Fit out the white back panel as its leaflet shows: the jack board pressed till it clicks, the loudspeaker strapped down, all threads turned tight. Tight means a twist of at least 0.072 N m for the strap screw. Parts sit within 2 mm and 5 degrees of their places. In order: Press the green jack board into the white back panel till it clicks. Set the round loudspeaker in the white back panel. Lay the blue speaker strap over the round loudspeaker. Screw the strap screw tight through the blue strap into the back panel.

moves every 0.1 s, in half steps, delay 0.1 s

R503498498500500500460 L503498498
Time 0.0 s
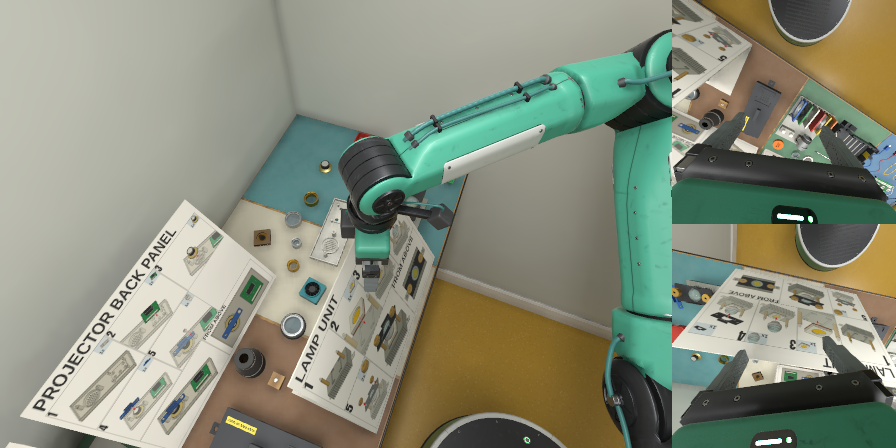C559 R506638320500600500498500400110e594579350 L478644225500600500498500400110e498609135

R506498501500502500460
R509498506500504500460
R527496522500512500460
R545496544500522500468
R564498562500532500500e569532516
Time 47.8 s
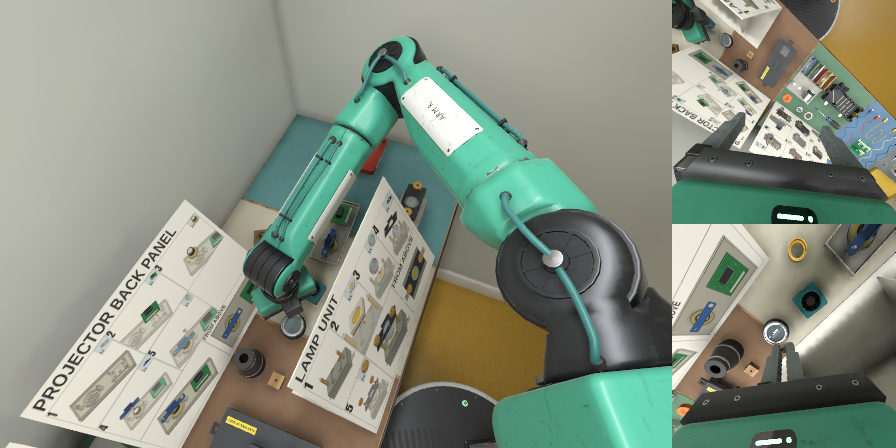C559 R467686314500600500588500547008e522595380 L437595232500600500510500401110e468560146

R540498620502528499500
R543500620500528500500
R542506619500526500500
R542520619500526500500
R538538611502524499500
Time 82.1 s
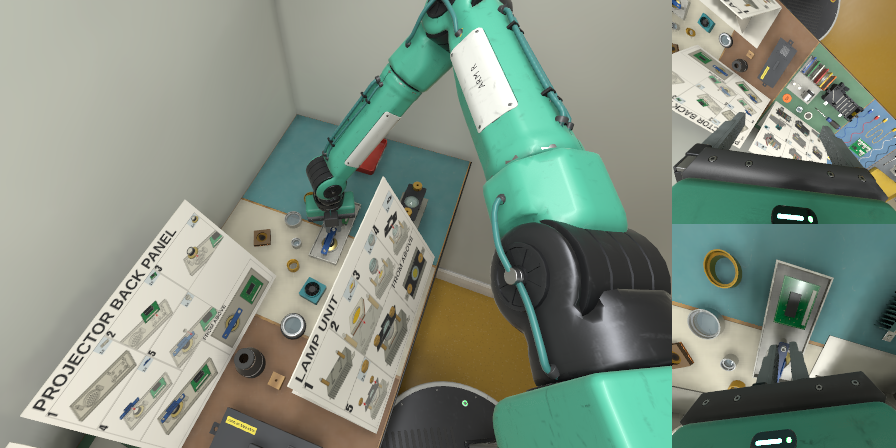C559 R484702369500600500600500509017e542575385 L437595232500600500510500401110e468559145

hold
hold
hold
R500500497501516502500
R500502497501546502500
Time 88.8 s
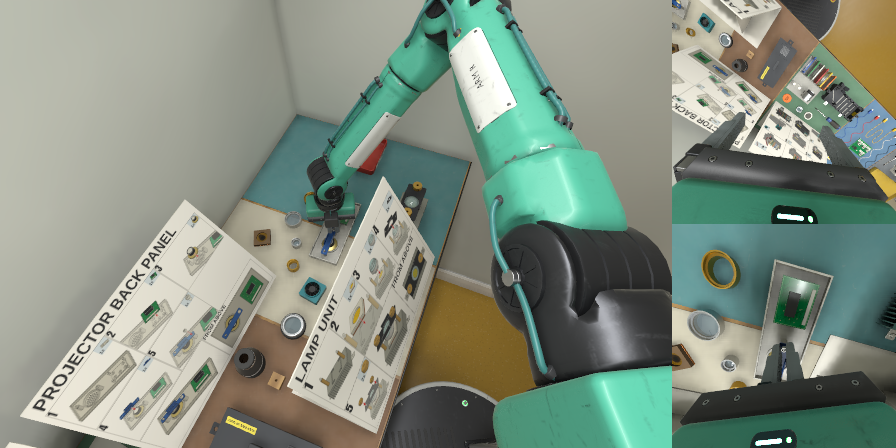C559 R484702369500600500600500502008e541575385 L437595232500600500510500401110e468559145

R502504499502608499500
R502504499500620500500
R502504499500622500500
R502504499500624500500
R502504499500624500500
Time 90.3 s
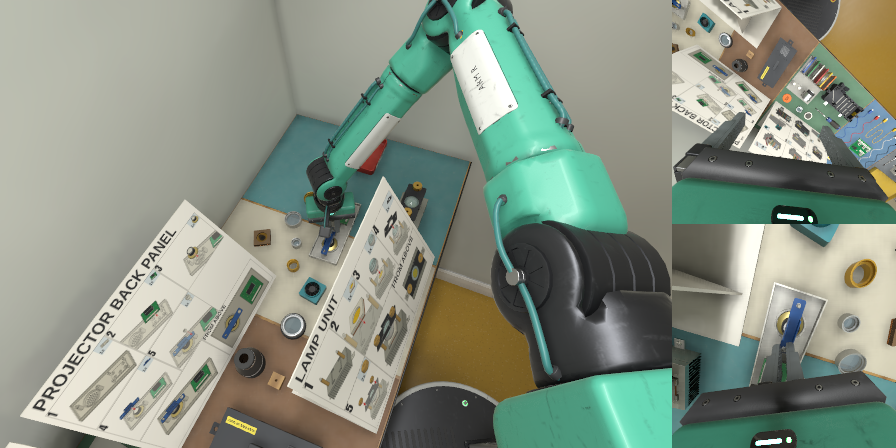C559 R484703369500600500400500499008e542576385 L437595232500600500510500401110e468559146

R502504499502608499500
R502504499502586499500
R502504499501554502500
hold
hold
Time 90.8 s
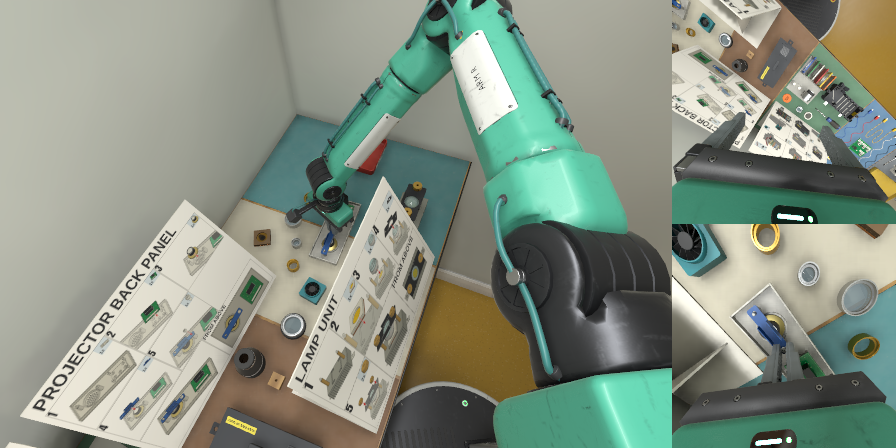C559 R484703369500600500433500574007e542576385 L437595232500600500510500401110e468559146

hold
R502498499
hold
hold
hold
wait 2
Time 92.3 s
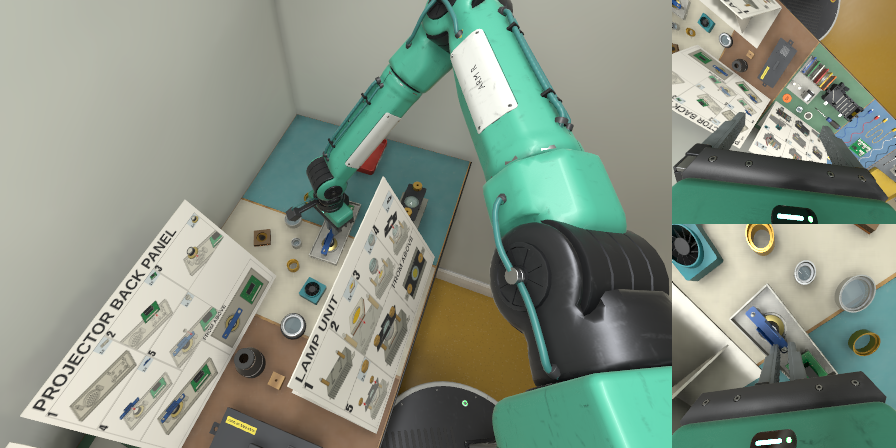C559 R484702369500600500434500575012e542576385 L437595232500600500510500401110e468559145

R502476499500472500500
R502478499500438500500
R502490499500406500500
R503498498500390500500
R502498499500386500504
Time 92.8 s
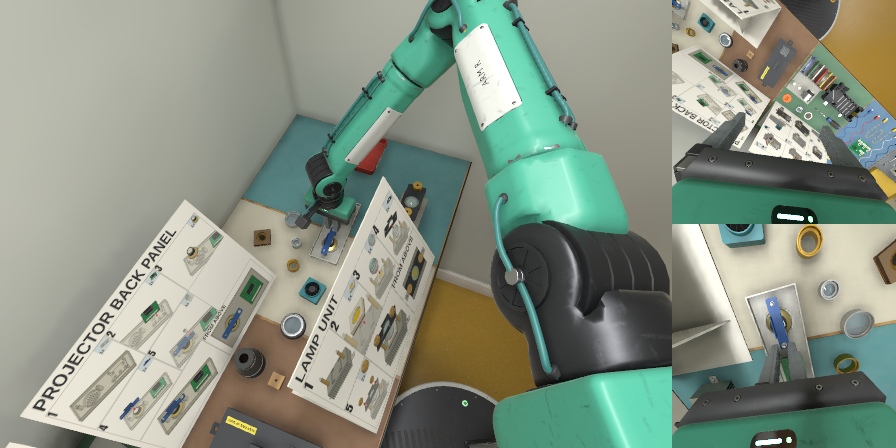C559 R484699369500600500405500532012e543574385 L437595232500600500510500401110e468559145

R502498499500386500500
R502498499500386500500
R503498498500386500500
R503498498498386501500
R502498499498386501500
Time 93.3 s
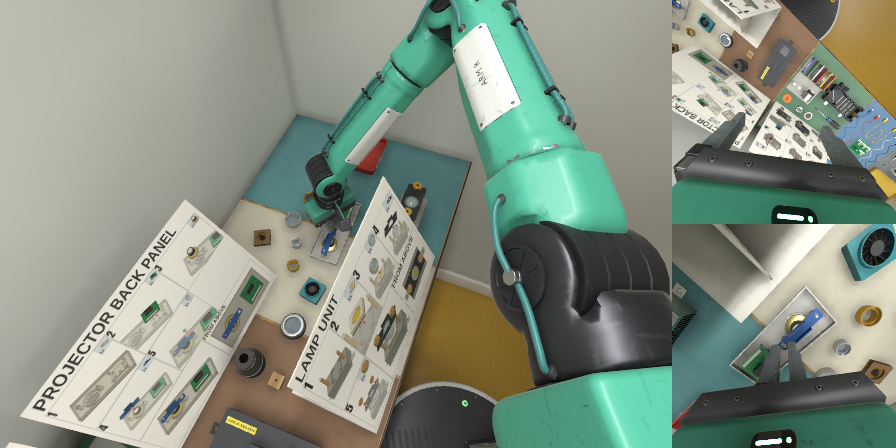C559 R484700369500600500424500435015e542573385 L437595232500600500510500401110e468559145

R502498499500386500500
R503498498500384500500
R502498496500386500500
R502496499500386500500
R502496499500386500500
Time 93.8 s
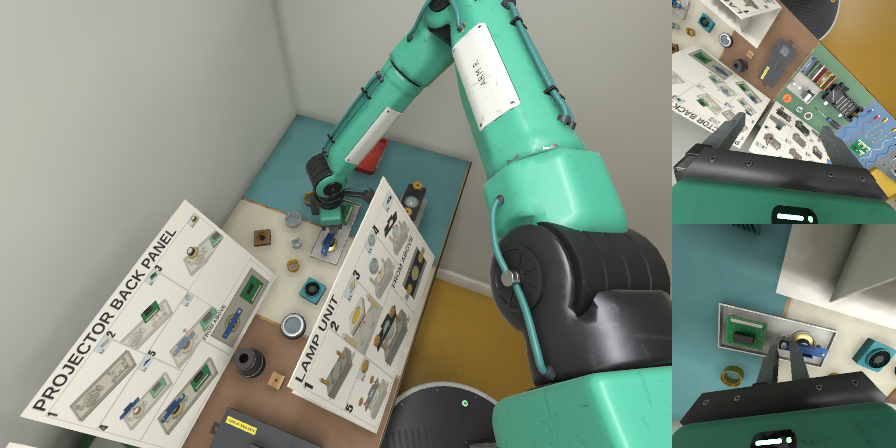C559 R484700369500600500517500401016e542573385 L437595232500600500510500401110e468559145

R502498499500386500500
R503498498500386500500
R503498498500384500500
R502498499498388501500
R500500497498406501500
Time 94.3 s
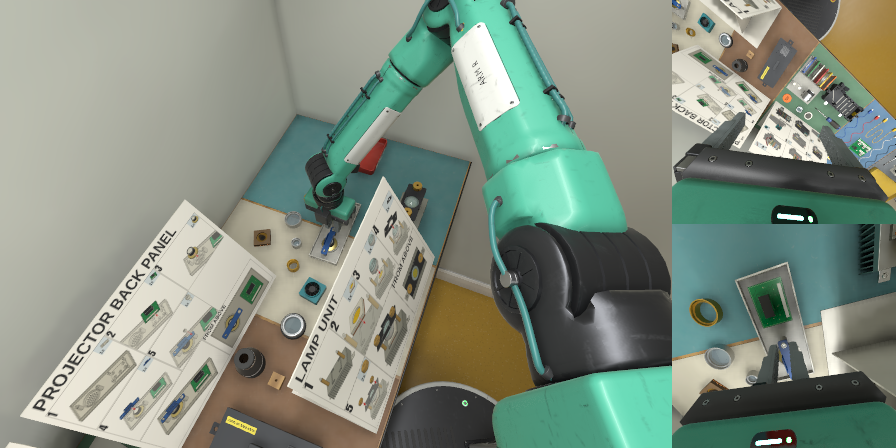C559 R484699369500600500594500465016e542573385 L437595232500600500510500401110e468559145

R502504499501430502500
R503512498501460502500
R503518498500486500500
R503514500
R502506499500500500483
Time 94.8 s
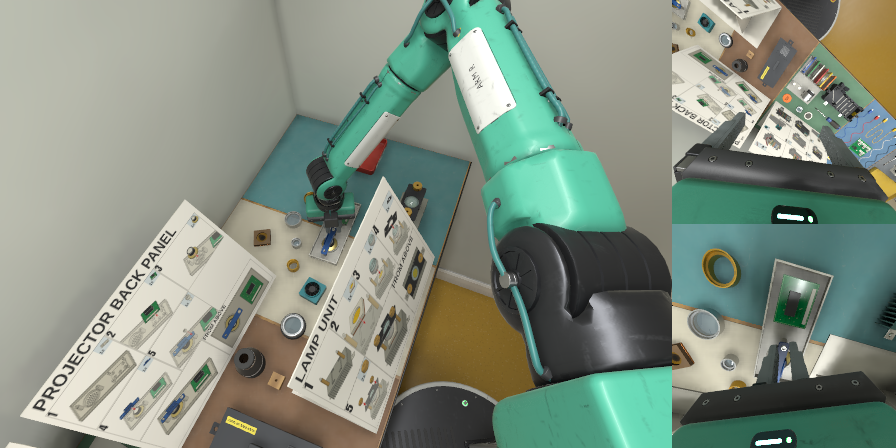C559 R484703369500600500600500507016e541575385 L437595232500600500510500401110e468559145

hold
R503500498
hold
R503500498500504500500
R503500498500528500500
R503500498500558500500
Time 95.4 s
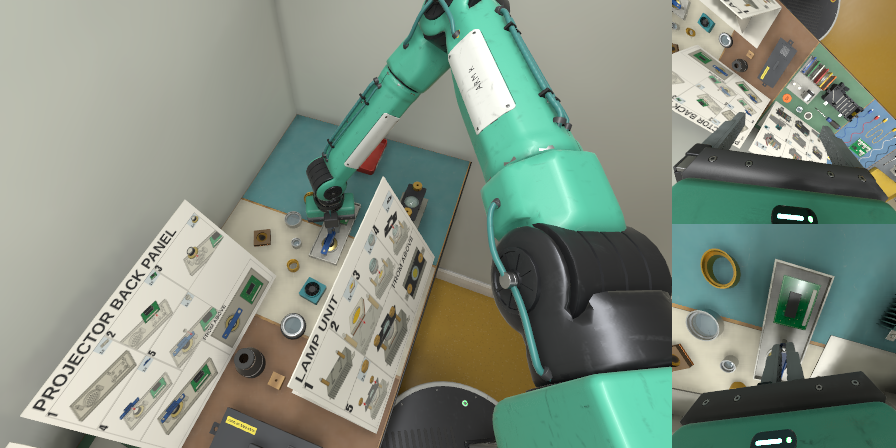C559 R484703369500600500600500507008e541576385 L437595232500600500510500401110e468559145

R503500498502588499500
R503500498502610499500
R502502499500622500500
R502502499500624500500
R502502499500624500500
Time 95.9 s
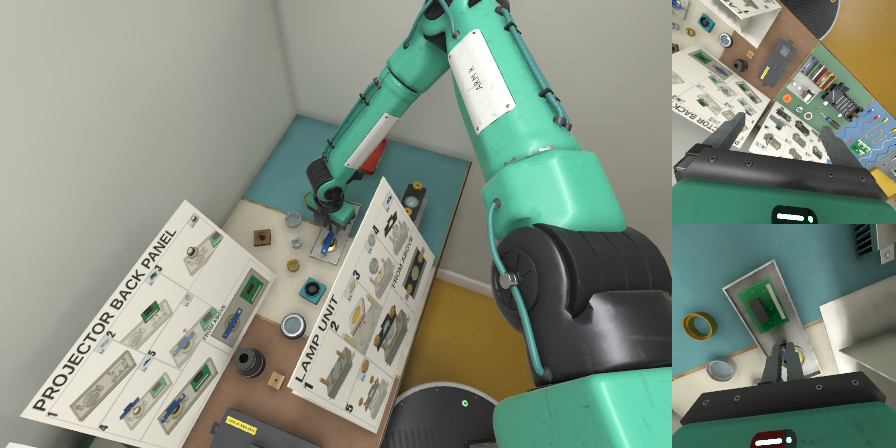C559 R484703369500600500575500434008e541576385 L437595232500600500510500401110e468559145

R502504499500624500500
R502504499500624500500
R502504499500624500500
R502506499500624500500
R503506498500626500500
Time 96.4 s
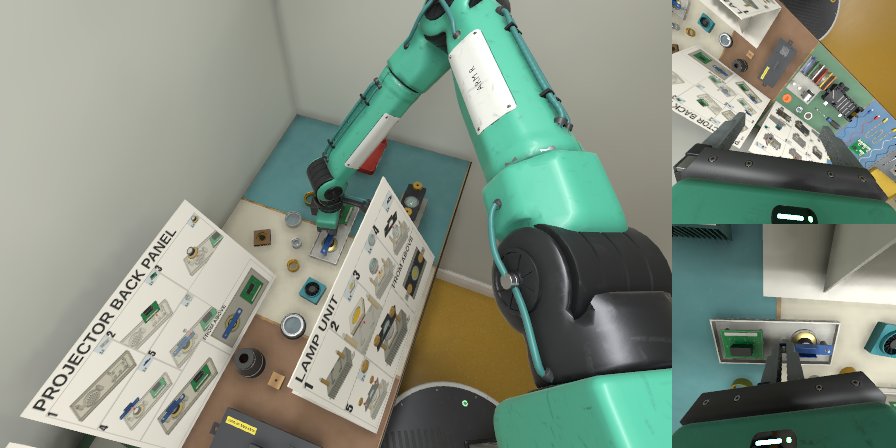C559 R484703369500600500474500403008e541576385 L437595232500600500510500401110e468559146

R503506498500624500500
R503506498500624500500
R503506498500624500500
R503506498500622500500
R503506498500596500500
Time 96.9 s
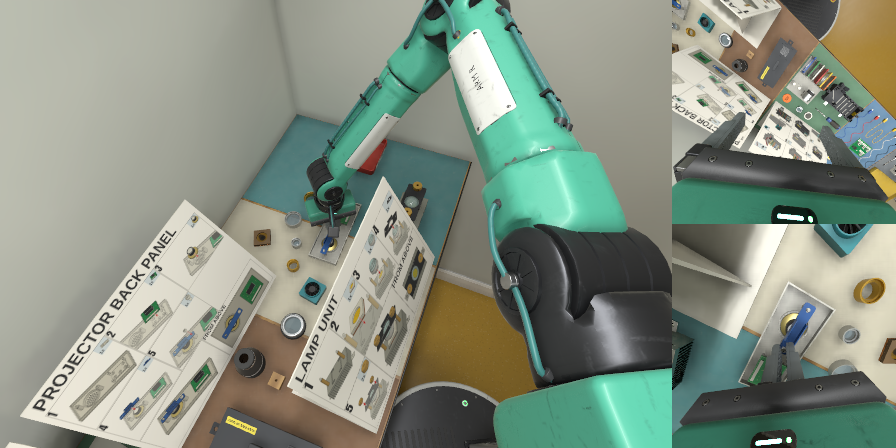C559 R484703369500600500402500480008e541576385 L437595232500600500510500401110e468559146

R502506499500564500500
R502506499500546500500
R502506499500542500500
R502506499500542500500
R503506498500542500500
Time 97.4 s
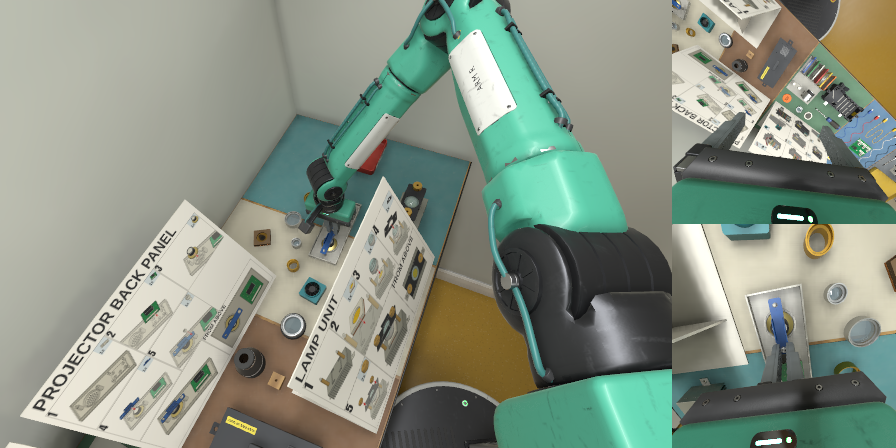C559 R484703369500600500408500539008e541576385 L437595232500600500510500401110e468559146

R503506498500538500500
R503506498500530500500
R503506498500526500500
R503506498500526500500
R503506498500526500500
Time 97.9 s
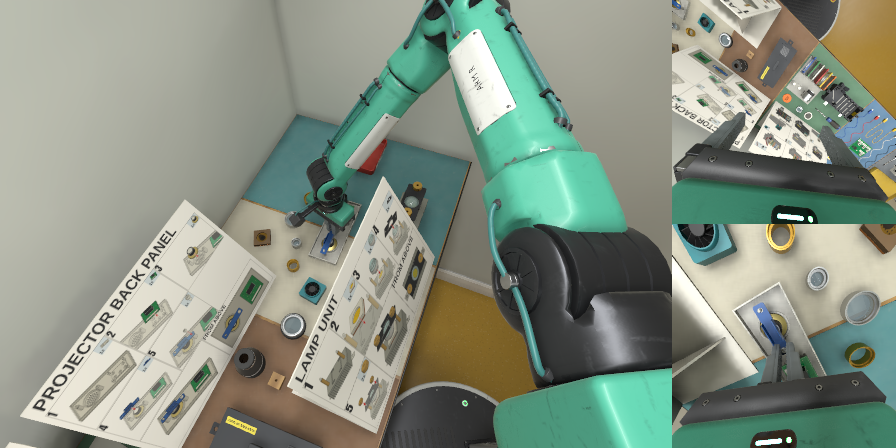C559 R484703369500600500424500565008e541576385 L437595232500600500510500401110e468559146

R503506498499526498500
hold
R503506498500508500500
hold
hold
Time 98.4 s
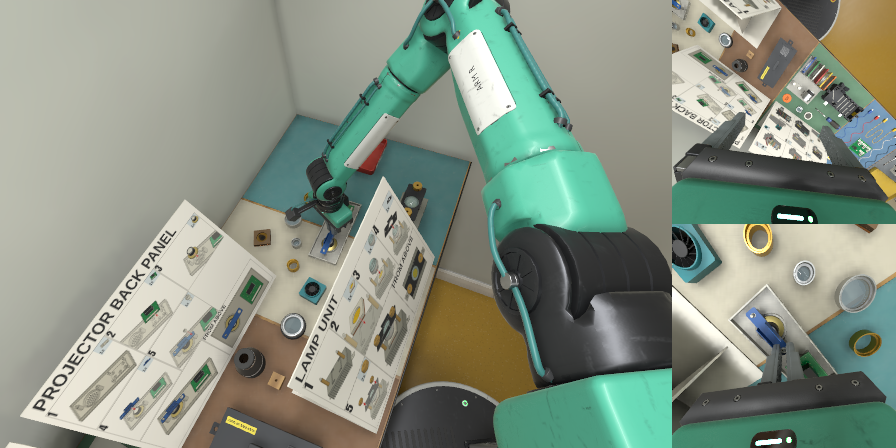C559 R484703369500600500435500576008e541576385 L437595232500600500510500401110e468559146

R502498499500500500500
hold
hold
hold
R502498499500500500510
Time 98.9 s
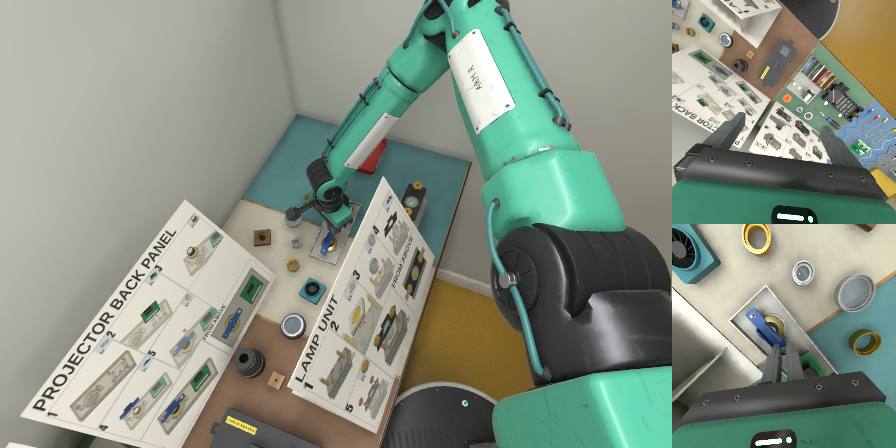C559 R484703369500600500436500577008e541576385 L437595232500600500510500401110e468559146

R502498499500500500505
hold
R503488498500490500500
R503476498500476500500
R502476499500444500500
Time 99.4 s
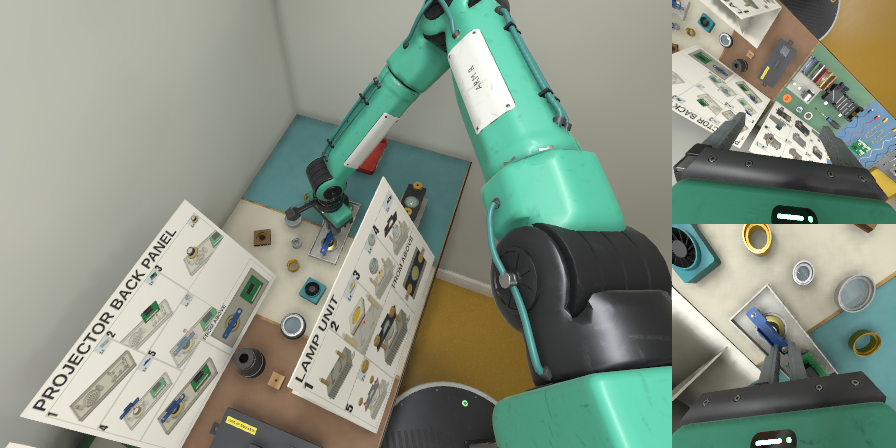C559 R484702369500600500434500575013e541575385 L437595232500600500510500401110e468559145

R502486499500410500500
R503496498500392500500
R502498499500386500503
R502498499500384500500
R503498498500384500500
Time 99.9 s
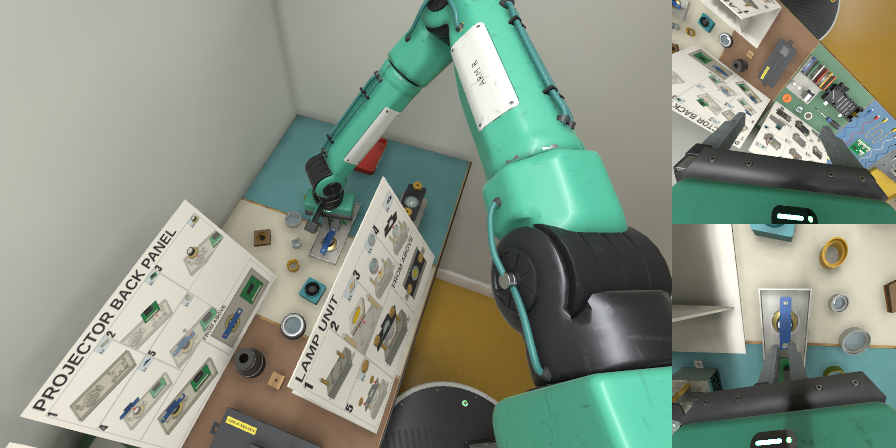C559 R484699369500600500400500507016e541573385 L437595232500600500510500401110e468559145

R503498498498384501500
R502498499498384501500
R502498499500386500500
R503498498500386500500
R503498498500384500500
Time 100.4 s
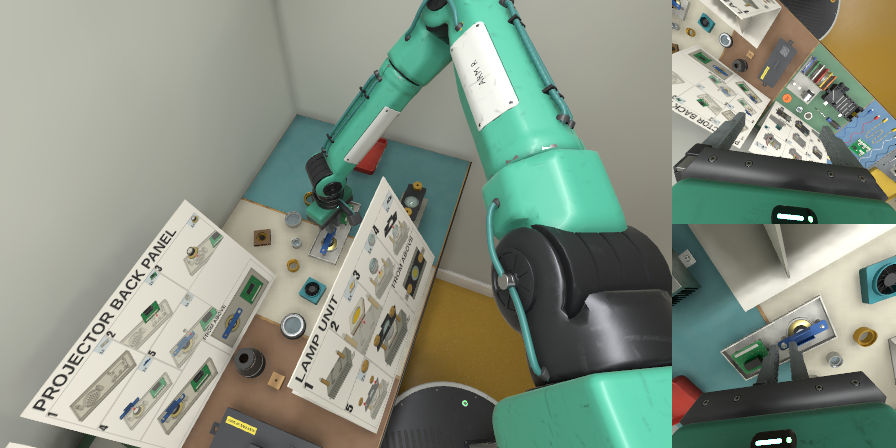C559 R484699369500600500444500417016e541572385 L437595232500600500510500401110e468559145

R502498499500384500500
R502498499500384500500
R503498498500386500500
R503496498500402500500
R502498499500424500500
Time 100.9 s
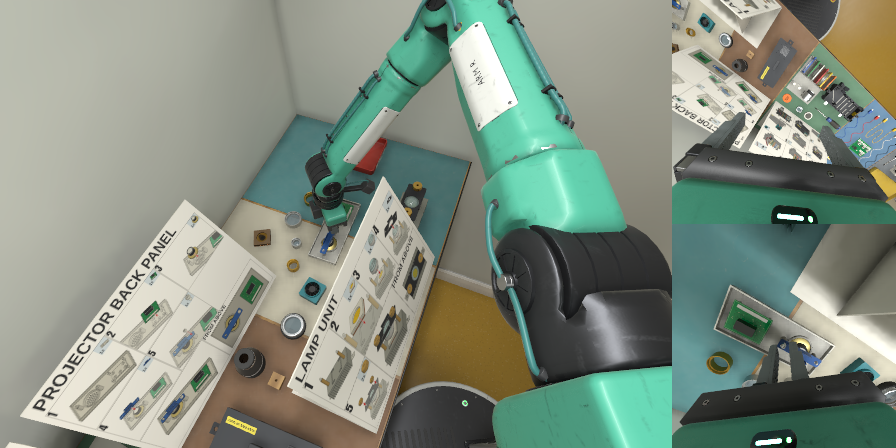C559 R484700369500600500544500410016e541572385 L437595232500600500510500401110e468559145

R502508499500454500500
R502520499
R502520499
R502510499501500502484
hold
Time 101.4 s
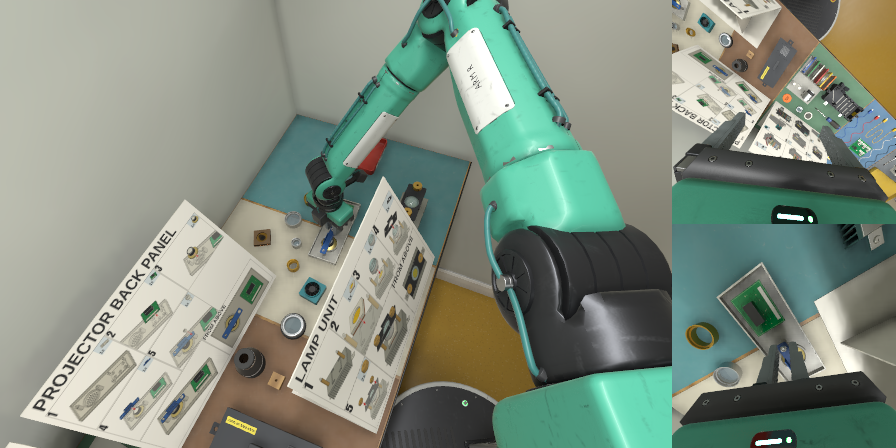C559 R484703369501600500573499432016e540575385 L437595232500600500510500401110e468559145

hold
hold
hold
R502502496500518500500
R502504496500542500500
R503506498500568500500
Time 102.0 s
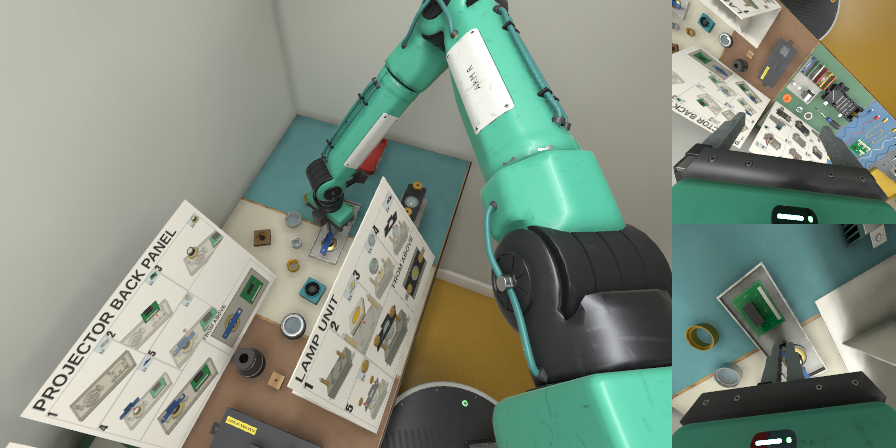C559 R484703369500600500571500429008e540575385 L437595232500600500510500401110e468559145

R503506498500586500500
R503506498500578500500
R503506498500556500500
R502506496500540500500
R502506496500536500500
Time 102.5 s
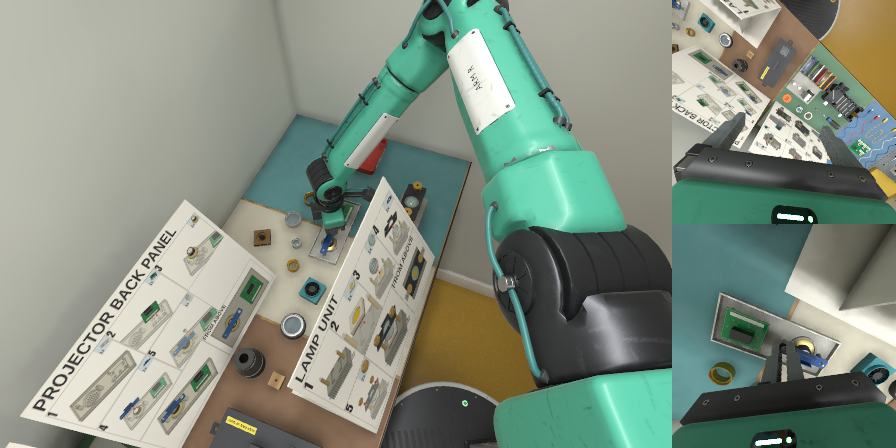C559 R484703369500600500519500402008e540575385 L437595232500600500510500401110e468559146

R502506496500534500500
R502506496500534500500
R502506496500534500500
R502506496500536500500
R502506496500536500500
